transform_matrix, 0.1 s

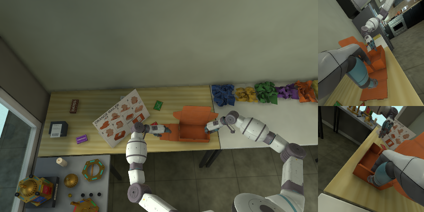R 720 -113 864, -1 6 -100, 19 98 6, 0, tips 22 51 152, 24 76 154, 9 54 88. L 763 245 911, 0 -44 -90, 1 90 -44, 41, tips 21 -16 153, 22 -100 155, 9 -54 93. Base. Camera 130 401 2578, 47 -8 -88, -20 -98 -1
right matrix: -0.982 0.189 -0.009 0.720 0.188 0.980 0.062 -0.113 0.020 0.059 -0.998 0.864; gripper: 0.000; thumb: 0.022 0.051 0.152; index: 0.024 0.076 0.154; middle: 0.009 0.054 0.088
left matrix: -1.000 0.009 0.000 0.763 0.008 0.899 -0.437 0.245 -0.004 -0.437 -0.899 0.911; gripper: 0.041; thumb: 0.021 -0.016 0.153; index: 0.022 -0.100 0.155; middle: 0.009 -0.054 0.093
base: 0.000 0.000 0.000

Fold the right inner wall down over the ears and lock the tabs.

right matrix: -0.982 0.189 -0.012 0.720 0.188 0.980 0.060 -0.113 0.023 0.057 -0.998 0.862; thumb: 0.022 0.052 0.152; middle: 0.009 0.054 0.090
left matrix: -1.000 0.006 -0.006 0.776 0.008 0.857 -0.516 0.270 0.002 -0.516 -0.857 0.878
